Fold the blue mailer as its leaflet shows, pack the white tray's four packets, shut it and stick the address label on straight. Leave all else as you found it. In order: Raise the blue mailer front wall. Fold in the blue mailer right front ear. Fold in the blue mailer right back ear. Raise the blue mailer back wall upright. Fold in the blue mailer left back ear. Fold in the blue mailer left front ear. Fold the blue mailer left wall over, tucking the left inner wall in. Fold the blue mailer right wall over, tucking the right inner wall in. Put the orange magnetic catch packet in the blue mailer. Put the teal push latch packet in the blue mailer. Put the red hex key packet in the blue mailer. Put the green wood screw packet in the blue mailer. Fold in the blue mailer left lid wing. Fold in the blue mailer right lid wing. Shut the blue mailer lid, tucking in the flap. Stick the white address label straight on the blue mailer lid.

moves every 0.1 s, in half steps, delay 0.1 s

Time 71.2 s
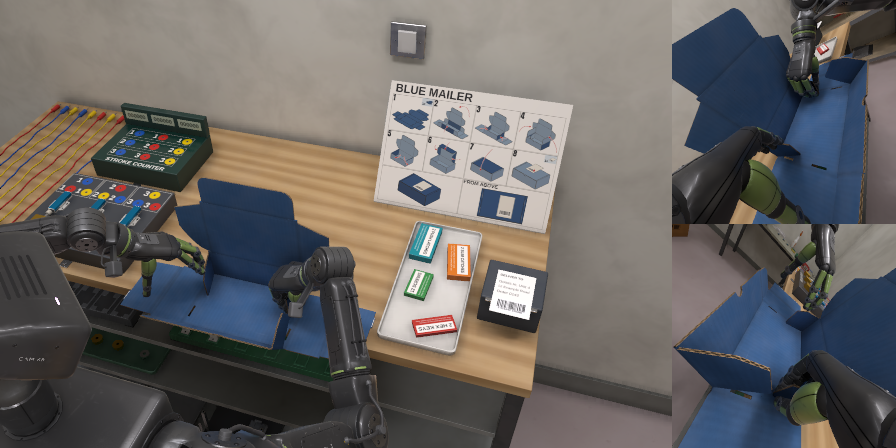C542 R464749460503599512414496552000t515540624i521554625m504554625r488553622l473552610e495732379 L398731470508600504410509458096t515513623i521394624m504393625r487393622l472396602e301686435

L433480461501520496500
L437492435500518497500
L441498425500516497500
L452508419500514497500
L465518414499512499500
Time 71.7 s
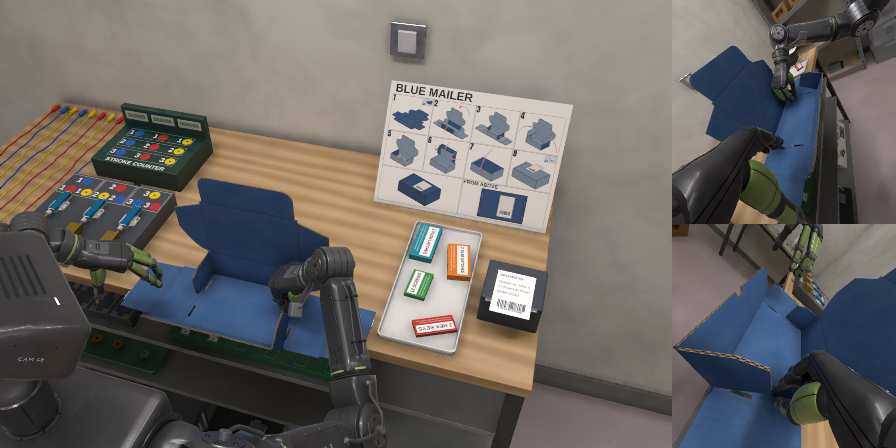C542 R464749460503599512414496552000t515540624i520554625m504554625r488553622l473552610e495732379 L381728452513599504405513473096t515513623i521394624m504394625r487393622l472396602e283684416

L476532416499510499500
L485542419497508500500
L493558439
L499574469499502501500
L506570505
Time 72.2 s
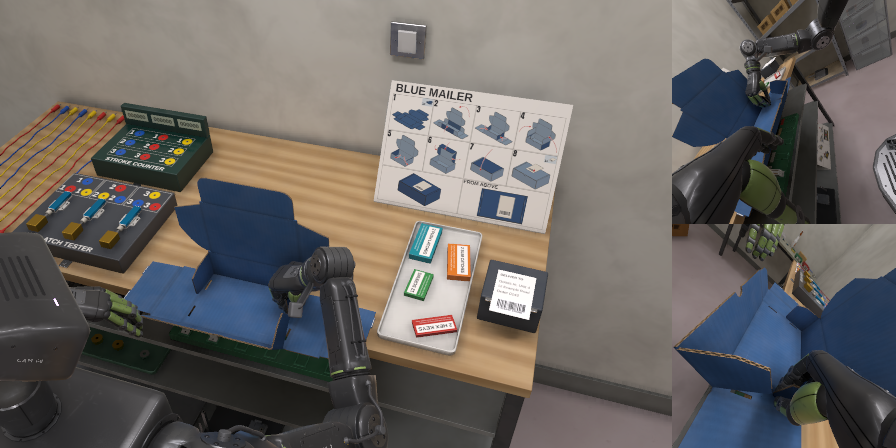C542 R464749460503599512414496552000t515540624i520554625m504554625r488553622l473552610e495732379 L376744433513599502403513479096t515513623i521394624m504394625r487393622l472396602e277685405

L513552536
L514526550e520508534
L511498553
L511480553
L511478550500500500500
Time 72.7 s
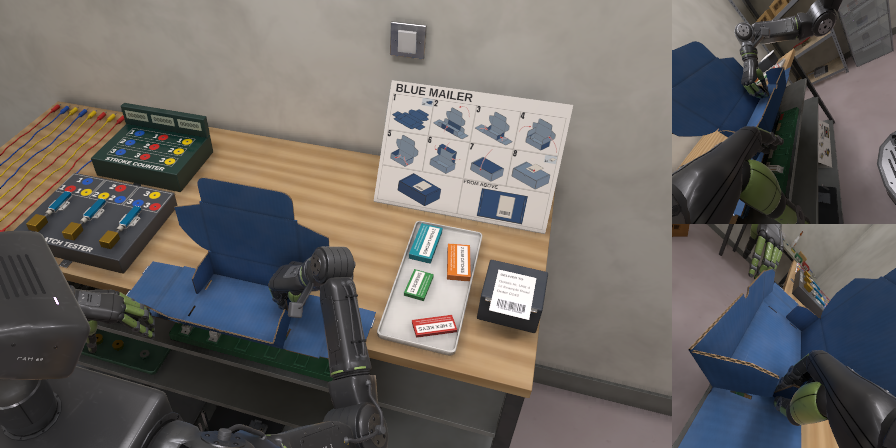C542 R464749460503599512414496552000t515540624i520554625m504554625r488553622l473552610e495732379 L378747444513599502403513479096t515513623i521394624m504394625r487393622l472396602e281687413

L515482549
L521488549
L528494547
L533498547500502500500
L535498545500506500500
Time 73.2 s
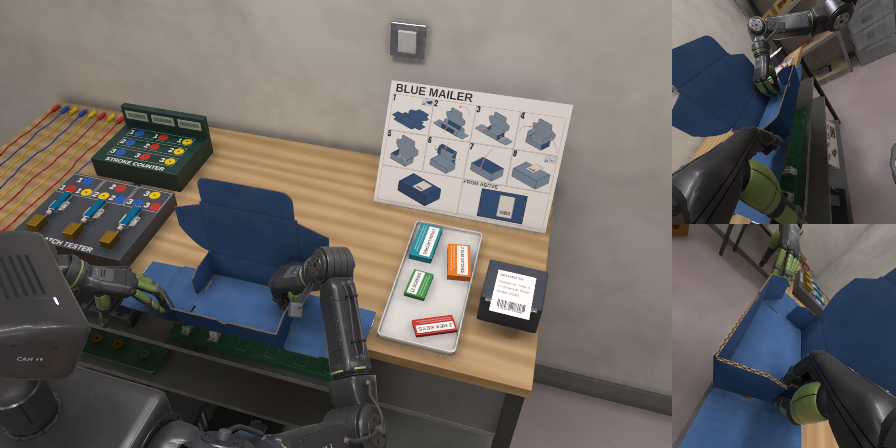C542 R464749460503599512414496552000t515540624i520554625m504554625r488553622l473552610e495732379 L385744458513599502403514481096t515513623i521394624m504395625r488393622l472396602e288689421

L536498544500508500500
L540496539500510500500m500498500e536498538
L540496534500512503500e539498538
L542494519500514503500
L547492502499518504500
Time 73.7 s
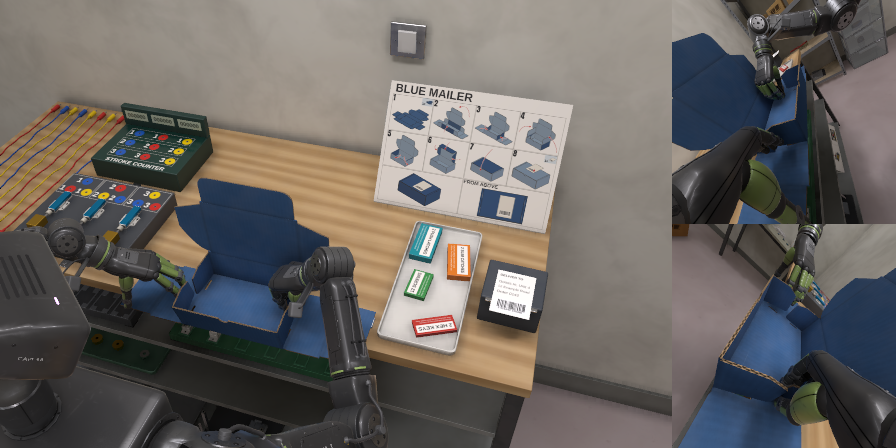C542 R464749460503599512414496552000t515540624i520554625m504554625r488553622l473552610e495732379 L395742465512599500401512493096t515513623i521395625m504393625r488393622l472396602e298690432

L543492488500522506500
L538496476500522506500i501498499
L530500473499518504500
L522500476500516503500
L512500487i501497499
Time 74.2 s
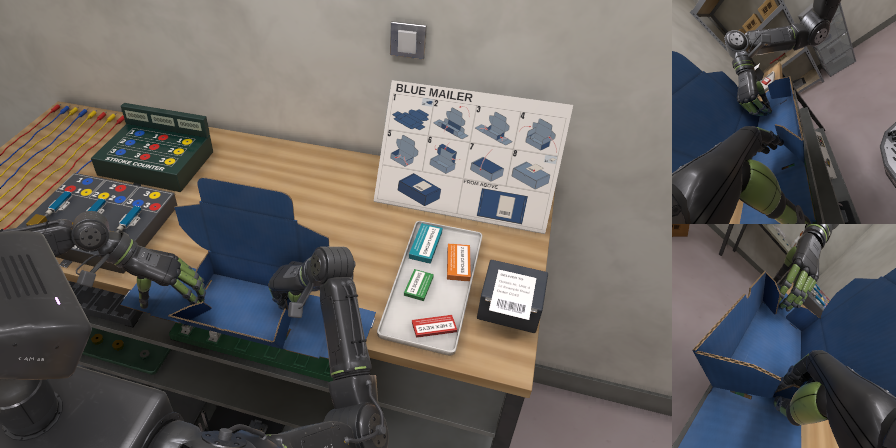C542 R464749460503599512414496552000t515540624i520554625m504554625r488553622l473552610e495732379 L402741459509600499401509509096t515513623i521395624m504393625r488393622l472396602e306690437

L507502495i501498500
hold
hold
hold
L502502504499502501500
R504548498489500501500
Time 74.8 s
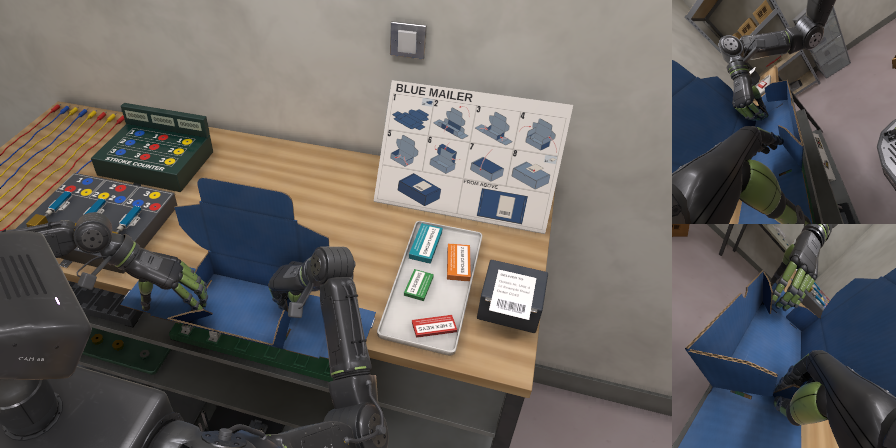C542 R464749460503599512414496552000t515540624i520554625m504554625r488553622l473552610e495732379 L403741458508600499401508510096t515513623i521394624m504393625r488393622l472396602e306690437

R504546498485500502500
R504546498485500502500
R504544498485500502500 Li500499500
R504544498487500502500
hold
